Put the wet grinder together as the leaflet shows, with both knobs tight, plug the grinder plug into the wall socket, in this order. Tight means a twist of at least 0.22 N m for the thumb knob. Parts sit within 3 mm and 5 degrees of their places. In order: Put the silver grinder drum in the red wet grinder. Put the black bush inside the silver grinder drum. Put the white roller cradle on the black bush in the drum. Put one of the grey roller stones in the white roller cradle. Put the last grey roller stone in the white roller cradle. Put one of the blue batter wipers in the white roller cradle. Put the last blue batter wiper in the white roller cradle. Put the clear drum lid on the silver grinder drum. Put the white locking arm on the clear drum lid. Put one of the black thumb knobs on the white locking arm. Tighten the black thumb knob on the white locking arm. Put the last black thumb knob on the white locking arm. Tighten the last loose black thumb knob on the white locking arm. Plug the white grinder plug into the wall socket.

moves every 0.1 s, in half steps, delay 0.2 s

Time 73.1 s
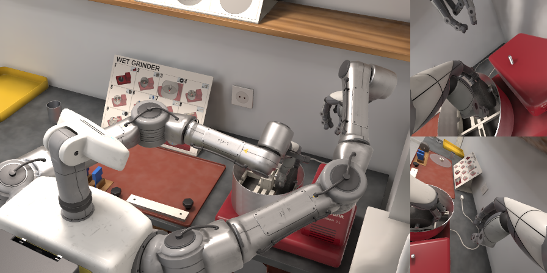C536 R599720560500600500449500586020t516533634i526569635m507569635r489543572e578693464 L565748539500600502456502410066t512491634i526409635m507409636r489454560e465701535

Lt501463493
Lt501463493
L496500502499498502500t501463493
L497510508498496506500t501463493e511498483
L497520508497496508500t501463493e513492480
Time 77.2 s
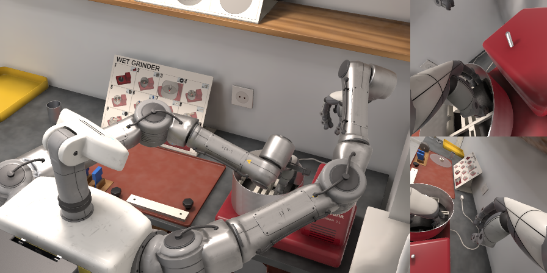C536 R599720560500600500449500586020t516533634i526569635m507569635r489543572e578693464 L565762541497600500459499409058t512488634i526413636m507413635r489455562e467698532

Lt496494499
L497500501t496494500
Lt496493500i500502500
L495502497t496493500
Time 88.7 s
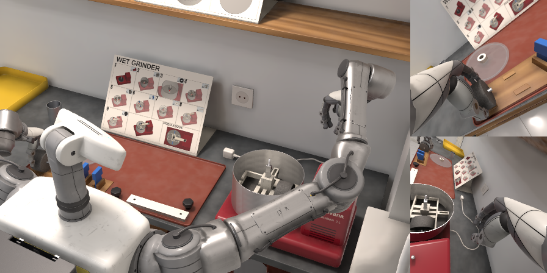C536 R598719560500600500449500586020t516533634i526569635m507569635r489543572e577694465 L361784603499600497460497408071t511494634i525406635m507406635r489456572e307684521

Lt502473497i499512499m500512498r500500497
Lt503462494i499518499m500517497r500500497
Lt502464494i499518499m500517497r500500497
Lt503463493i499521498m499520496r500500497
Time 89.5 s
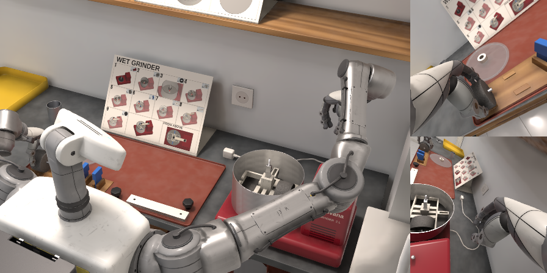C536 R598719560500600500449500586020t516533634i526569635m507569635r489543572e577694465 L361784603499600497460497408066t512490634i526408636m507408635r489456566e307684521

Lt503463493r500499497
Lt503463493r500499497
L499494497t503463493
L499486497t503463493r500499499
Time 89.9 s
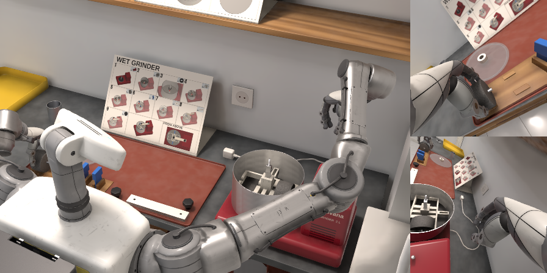C536 R598719560500600500449500586020t516533634i526569635m507569635r489543572e577694465 L361784602499600497460497408066t512491634i525408636m507408635r489455562e307684521

L501466498t502463493r500499499
L502444497t502462493
L503426495t502462493
L506414494t502462492m500519496
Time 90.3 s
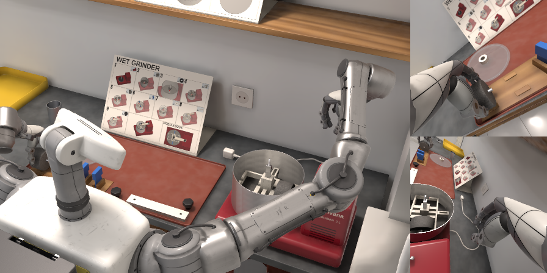C536 R598719560500600500449500586020t516533634i526569635m507569635r489543572e577694465 L360780603499600497461497408066t512491634i525408636m507408635r489454560e307683519

L520414491t502462492
L536420488t502462492
L563432484500502500500t502462493
L587444476t502463493
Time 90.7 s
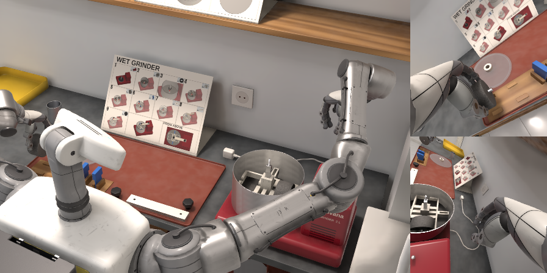C536 R598719560500600500449500586020t516533634i526569635m507569635r489543572e577694464 L363764602499600497460497408066t512491634i526408636m507408635r489454560e305680513

L609454471t502462493
L623460468t502462493
L627464466t502462493
L627466466501502498500t502462493e547504578
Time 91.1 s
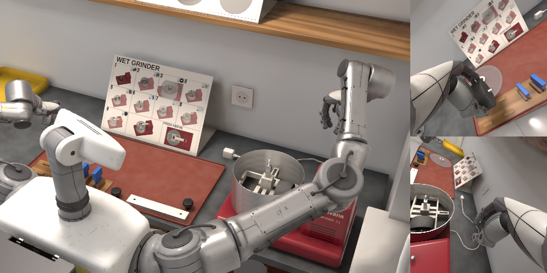C536 R598719560500600500449500586020t516533634i526569635m507569635r489543572e577694465 L382754597499600497460497408066t512491634i526409636m507408635r489454560e306680516

L627466466t502462493e557502585
L627462466t502462493e568500590
L627468463t502462493e581500593
L627464466501502498500t502462493e593496589
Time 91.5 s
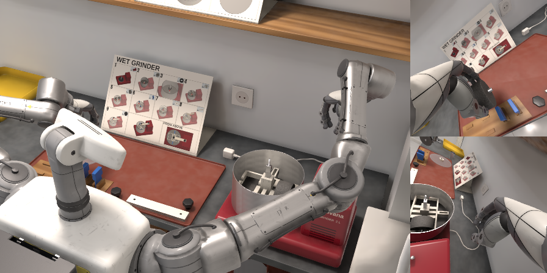C536 R598719560500600500449500586020t516533634i526569635m507569635r489543572e577694465 L409748590499600498459498409066t512491634i526408636m507408635r489454560e315681531

L627464466t502462493e605492585
L625464465t502462493e614490578
L625466465501502498500t502462493e619486570
L624466466t502462493e624484559
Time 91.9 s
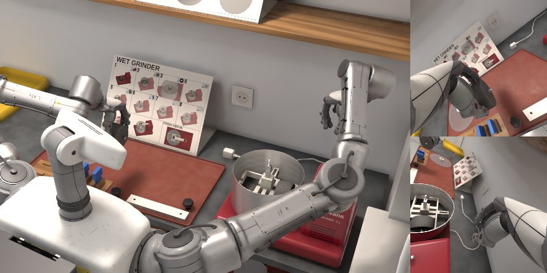C536 R598720560500600500449500586020t516533634i526569635m507569635r489543572e578694464 L436741584500600498459498409066t512491634i526408636m507408635r489454560e333680550

L624466466503502499500t502462493e630482549
L624466463t502462493e633482538
L624468463t502462493e635482528
L624470463501502498500t502462493e632484517
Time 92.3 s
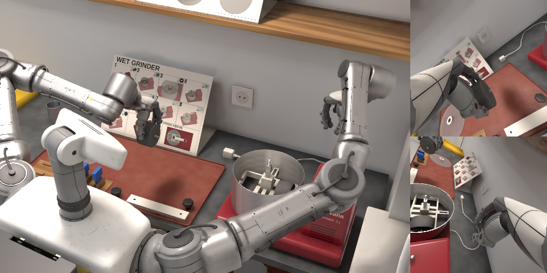C536 R598720560500600500449500586020t516533634i526569635m507569635r489543572e578694464 L463735577500600499458499409066t512491634i526408636m507408635r489454560e359677562

L623472461t502462493e633488508
L623476461t502462493e633490498
L623482458t502462493e632494488
L622486455502502497500t502462493e630498479
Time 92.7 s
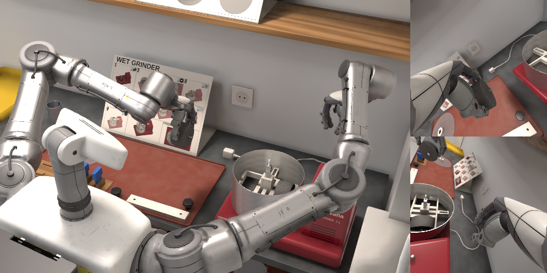C536 R599720560500600500449500586020t516533634i526569635m507569635r489543572e578694464 L490730569500600499457499409066t512491634i526409636m507408635r489454560e388673566

L620490454t502462493e627504473
L618492455t502462493e623508465
L612500456t502462493e617514459
L603506459502502497500t502462493e604518458
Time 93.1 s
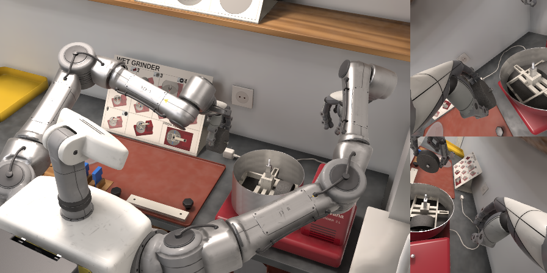C536 R599720560500600500449500586020t516533634i526569635m507569635r489543572e578693464 L517729560500600499457499410066t512491634i526409636m507408635r489454560e415671562

L577520469t503462493e582524465
L554532480t503462493e557532478
L527546491502500497500t503462493e537536491
L507554497t503462493e518538502
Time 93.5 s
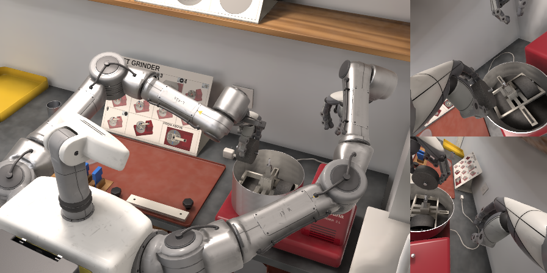C536 R599720560500600500449500586020t516533634i526569635m507569635r489543572e578694464 L538733552500600500456500410066t512491634i526408636m507408635r489454560e437674553

L496550502t503462493e507536507
L494540501t503462493e507528504
L496524500t503462493
L497512498t503462493
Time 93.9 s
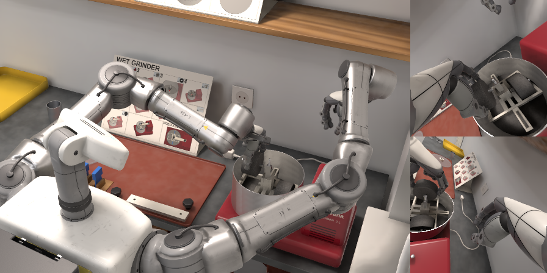C536 R599720560500600500449500586020t516533634i526569635m507569635r489543572e578693464 L541744551501600501456501410066t512491634i526408636m507408635r489454560e442681552

Lt503462493
L496496500t503462493
Lt503462493
Lt503462493
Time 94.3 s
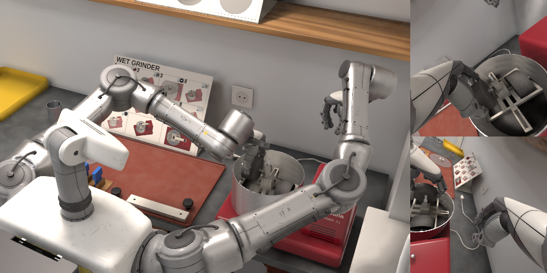C536 R599720560500600500449500586020t516533634i526569635m507569635r489543572e578694464 L541748551501600501456501410066t512491634i526409636m507408635r489454560e442683553

Lt503462493
Lt503462493
Lt503462493
Lt503462493
L494494498t503462493
L491494499t503462493
Lt503462493
Lt503462493
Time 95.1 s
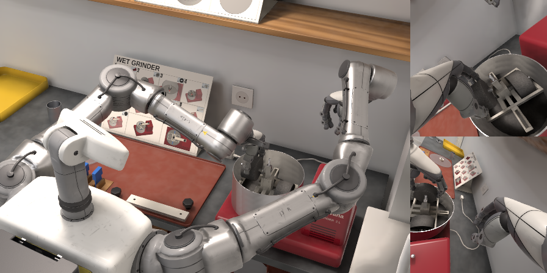C536 R599720560500600500449500586020t516533634i526569635m507569635r489543572e578694464 L540748551501600501456501410066t512491634i526409636m507408635r489454560e442683553

Lt503462493
Lt503462493
L497498501497498501500t503462493
L497510505493494503500t503462493
L497520508491492503500t503462493
L497526505493494503500t503462493
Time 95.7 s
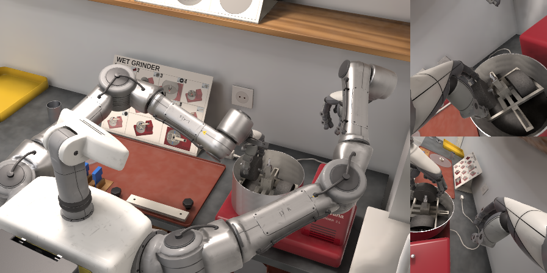C536 R599720560500600500449500586020t516533634i526569635m507569635r489543572e578694464 L540748551501600500457500410066t512491634i526409636m507408635r489454560e442683553

L496528502t503462493
L496530500500498500500t503462493
L496528500t503462493
L497520498t503462493
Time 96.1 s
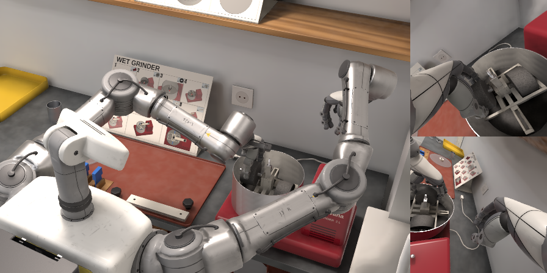C536 R599720560500600500449500586020t516533634i526569635m507569635r489543572e578694464 L540754553499600495461495408066t512491634i526408636m507408635r489454560e443688553

L497514498t503462493m499519497
L496512500t503462493
L496508500t503462493
Lt503462493
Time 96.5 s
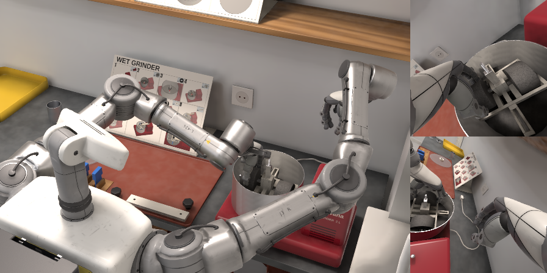C536 R599720560500600500449500586020t516533634i526569635m507569635r489543572e578694464 L540760552499600495461495408066t512491634i526408636m507408635r489454560e444692554

Lt503462493
Lt503462493
Lt503462493
Lt502469495i499516498m500515497
Lt501476497i499512499m500512498
Lt501480498i499510499m500510498
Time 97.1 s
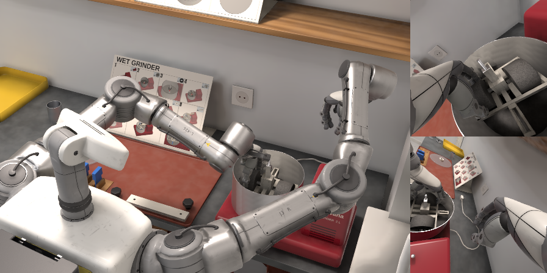C536 R599720560500600500449500586020t516533634i526569635m507569635r489543572e578694464 L540762553499600495461495408066t512491634i526408636m507408636r489454560e444693554

Lt501483499i499509500m499508499
Lt501485499i499508500
Lt501487499i499507500m500507499
Lt500490499i499507499m500507499
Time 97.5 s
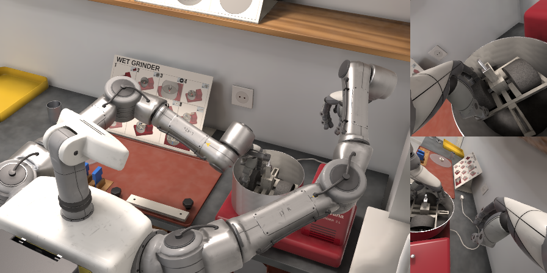C536 R599720560500600500449500586020t516533634i526569635m507569635r489543572e578694464 L540762553499600495461495408067t512491634i526408636m507408636r489454560e444693554

L496502500t499496500r500500501
Lt499496500i500505500m500506500r500501502
Lt499494500
Lt499493499i500503500m500504500r500501502
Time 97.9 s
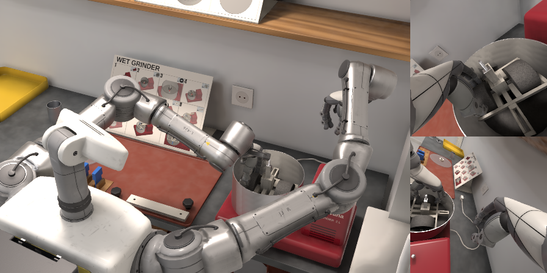C536 R599720560500600500449500586020t516533634i526569635m507569635r489543572e578694464 L540761553499600495461495408055t513485634i525414635m507413635r489454560e444693554

L497494498t499493499r500500501
Lt499493499
Lt499493499i500504499m500505499
Lt498494500i500504500m500505499
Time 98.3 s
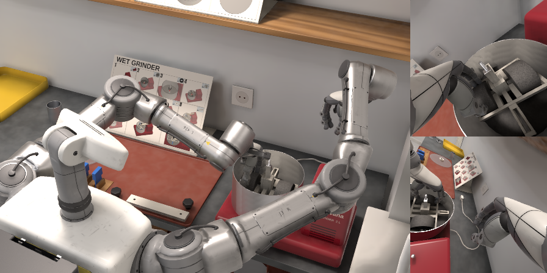C536 R599720560500600500449500586020t516533634i526569635m507569635r489543572e578694464 L540760553499600495461495408053t513484634i525415635m507414636r489455563e444692554

Lt498494499
L496506500t499497500i500501500m500502500
L497508498t500500499i500499500m500499500
L497508498
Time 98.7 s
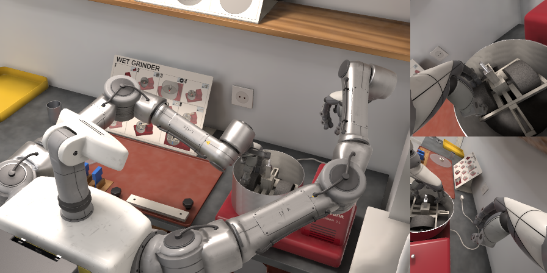C536 R599720560500600500449500586020t516533634i526569635m507569635r489543572e578694464 L540760553499600495461495408052t513484634i525416635m507415635r489455563e444692554

Lt500501500i500499500m500499500
Li500499500m500499500
Lt500501500i500498500m500498500
Lt499504500i500495500m500495500r500500501
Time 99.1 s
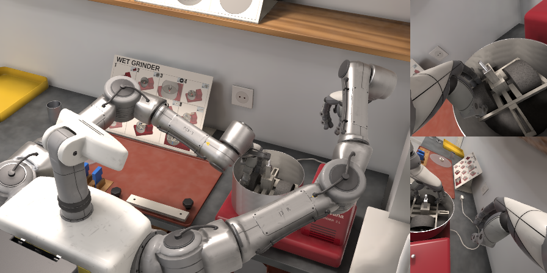C536 R599720560500600500449500586020t516533634i526569635m507569635r489543572e578694464 L540761553499600495461495408056t513486633i525414635m507413635r489455563e444693554

Lt499509500i500490500m500491500r500501504
Lt498513500i500486500m499487500r500501506
Lt498510500i500490500r500501506
Lt499505500i500496500m500496500r500501505
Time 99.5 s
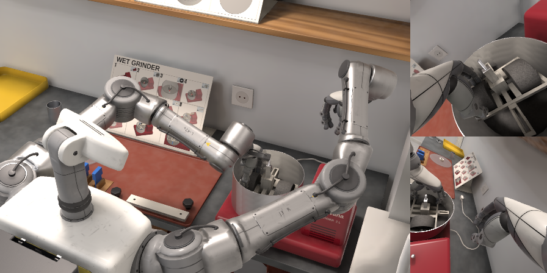C536 R599720560500600500449500586020t516533634i526569635m507569635r489543572e578694464 L540762553499600495461495408070t512492633i526406635m507406635r489455565e444693554

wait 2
Lt500499500
hold
L496496500
hold
L497496498
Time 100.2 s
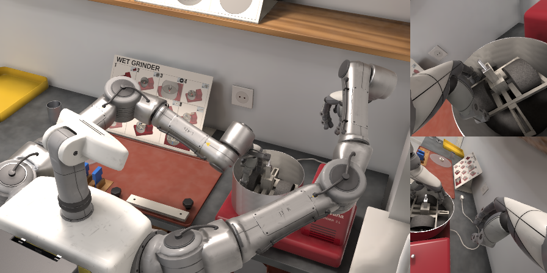C536 R599720560500600500449500586020t516533634i526569635m507569635r489543572e578694464 L540762553499600495461495408083t511499633i526399635m507399635r489457571e444693554

L497484498
L498464499
L497438501
L497414498e495454492
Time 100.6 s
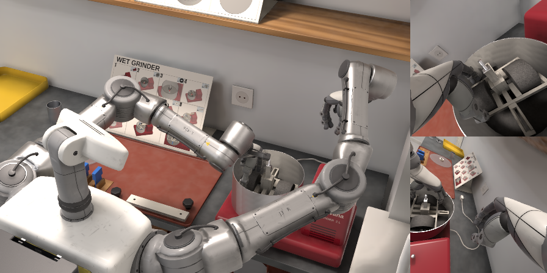C536 R599720560500600500449500586020t516533634i526569635m507569635r489543572e578694464 L540761553499600495461495408083t511499633i526399635m507399635r489457571e444692554

L497402498e496446488
L498398499e500450486
L497416501e499460487
L497438498
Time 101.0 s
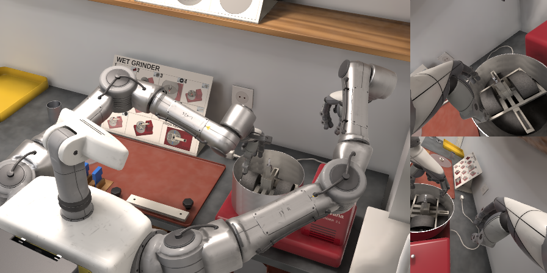C536 R599720560500600500449500586020t516533634i526569635m507569635r489543572e578693464 L540744553499600495461495408083t511499633i526399635m507399635r489457571e442683553

L497466498
L497484501
L497496501
hold
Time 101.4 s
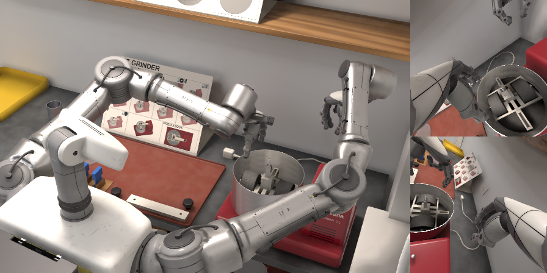C536 R599720560500600500449500586020t516533634i526569635m507569635r489543572e578693464 L540731553499600495461495408083t511499633i526399635m507399635r489457571e441676551

hold
hold
L490498501500502500500t501496500i500502500m500502500
L480500501500506500500t501493500i500506500m500505500
L455502507502514501500t502490501i500509500m500509500
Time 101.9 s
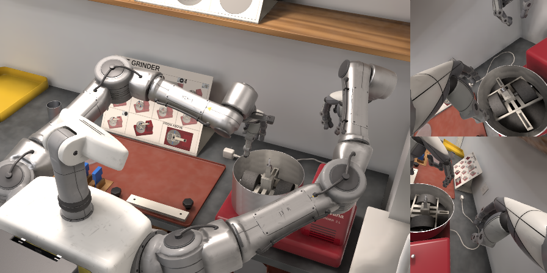C536 R599720560500600500449500586020t516533634i526569635m507569635r489543572e578693464 L540731553499600495461495408083t511499633i526399635m507399635r489457571e441676551

L431506510504522500500t502489501i500510500m500510500
L403508518504532500500t502489500i500511500m500511500e400502552
L382510521506540502500t502491500i500511500m500511500e374504554
L370514523506544502500t500500499i500501500m500501500e359512549
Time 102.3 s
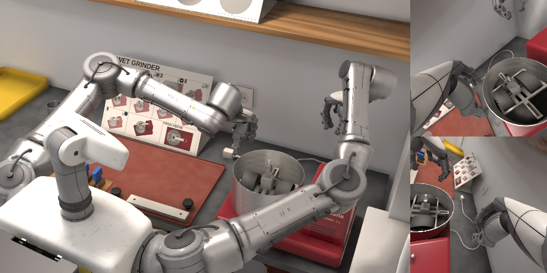C536 R599720560500600500449500586020t516533634i526569635m507569635r489543572e578693464 L530732555498600498450497414062t512487634i526409635m507409635r489457571e432676556

L369520522508546503500t500495499i500503499m500503499r500500498e351520539
L369524522508546503500t500501500i500502500m500503500r500500501e346528529
L366526523505546503500t500497501i500505500r500500501e344526513
L368530524505546503500t500498500i500501500m500501500r500500501e341526499
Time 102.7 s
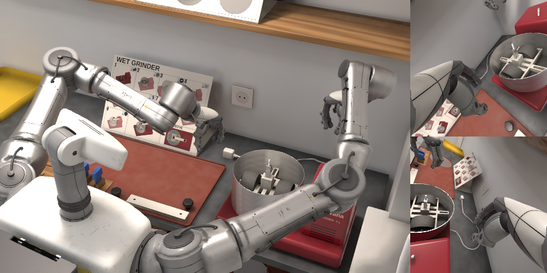C536 R598720560500600500449500586020t516533634i526569635m507569635r489543572e578694464 L503736560498600505425502434049t513481633i526416635m507415635r489457570e403677567

L368534524508546503500t500499500i500501500m500501500e342522483
L368536524508546503500t500499500m500501500
L369536522505546503500t500495499i500503500m500504499r500500498
L370536523505546503500t500499500i500500501m500501500r501500500
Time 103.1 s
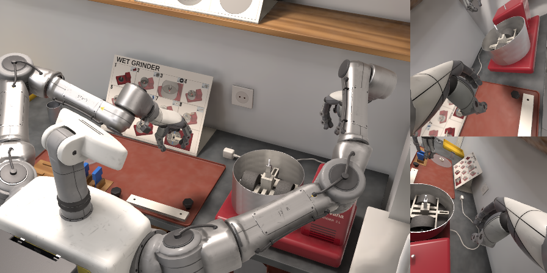C536 R598720560500600500449500586020t516533634i526569635m507569635r489543572e578694464 L476742566499599512407504463045t514480634i526419635m507418635r489457571e369682567

L370536523508546503500r500500501
L369536525508544503500i500499500r500500501
L370536523506544502500m500499500
L372540524506544502500t500501500
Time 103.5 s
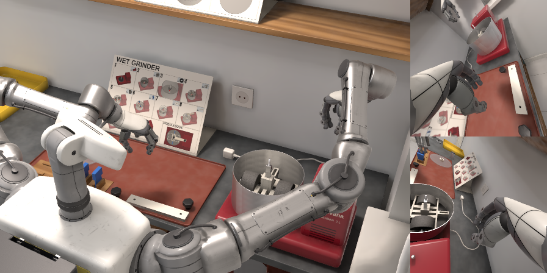C536 R598719560500600500449500586020t516533634i526569635m507569635r489543572e578694464 L448750571502598518400503497042t514478634i526419636m507420635r489457571e339684555

L380542523507542504500
L399548520505538503500
L421550515503530502500
L447548511503518502500
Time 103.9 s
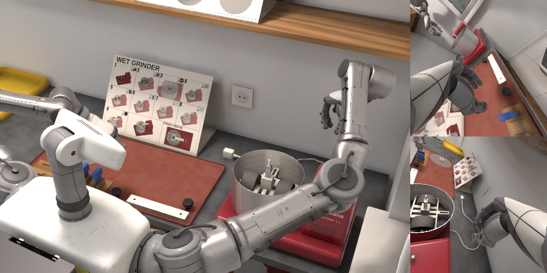C536 R598719560500600500449500586020t516533634i526569635m507569635r489543572e578694464 L423759576508597522404501528043t514479634i526419635m507419635r489457571e321682540

L471542505501510503500
L486530500
L494516498
hold
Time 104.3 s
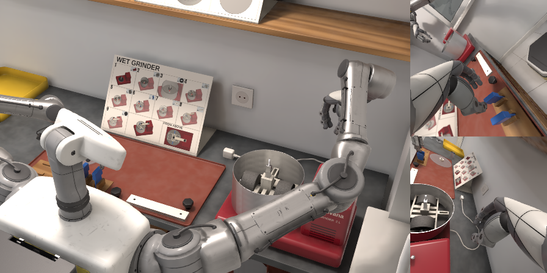C536 R598719560500600500449500586020t516533634i526569635m507569635r489543572e577694464 L413769578510597522408501540043t514479634i526419635m507419635r489457571e318684537

L501500498
hold
hold
L499498497
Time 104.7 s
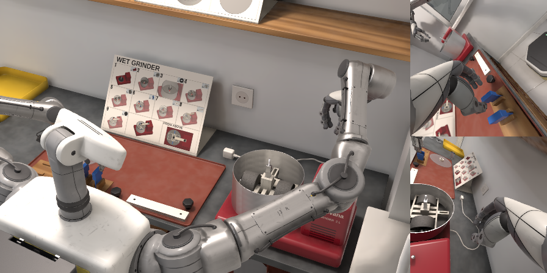C536 R598719560500600500449500586020t516533634i526569635m507569635r489543572e577694464 L413771578510597522408500540043t514479634i526419635m507419635r489457571e318685537

hold
L500498496
L502498497
hold
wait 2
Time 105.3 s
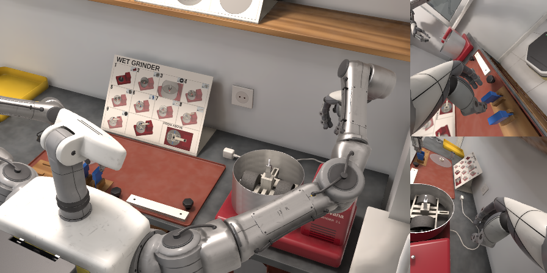C536 R598719560500600500449500586020t516533634i526569635m507569635r489543572e577694464 L413771578509597522408500539043t514479634i526419635m507419635r489457571e318685538

L501512498t500497500i500503500m500503500e510500511
L501524498502500501500t501496500i500505500m500505500e514504516
L503528499t501496500
L501530498t501496500i500505500m500505500
L500528500i500505500m500505500
